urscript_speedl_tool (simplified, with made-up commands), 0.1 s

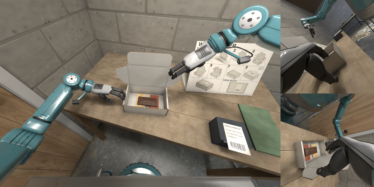R 177 284 339, -16 92 35, -91 0 -42, 67, tips 15 6 124, 21 88 126, 4 88 126. L -130 454 318, 49 87 0, -87 49 3, 75, tips 15 -3 125, 21 -92 125, 5 -94 124. Base. Head 0 52. Camera 521, 0 78 62, 100 0 0

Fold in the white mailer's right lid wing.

right: speedl(in_tool([0.000, 0.000, 0.000, 0.00, 0.00, 0.00]), a=5)
right: rq_move(76)
right: set_thumb([0.000, 0.000, 0.000])
right: set_index([0.000, 0.000, 0.000])
right: set_middle([0.000, 0.000, 0.000])
left: speedl(in_tool([0.000, 0.000, 0.000, 0.00, 0.00, 0.00]), a=5)
left: rq_move(92)
left: set_thumb([0.000, 0.000, 0.000])
left: set_index([0.000, 0.000, 0.000])
left: set_middle([0.000, 0.000, 0.000])
set_base([0.000, 0.000, 0.00])
set_head([0.00, 0.00])
